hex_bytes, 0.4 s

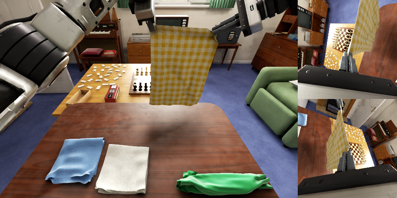R 242 98 536, -71 54 45, 0 -64 77, 2. L 10 86 533, 22 75 62, 0 64 -77, 2. Base. Head 0 37. Camera 1290, 0 61 80, 100 0 0

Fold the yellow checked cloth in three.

7E37D8814800800800F85814836832800800800F6E800800800800800
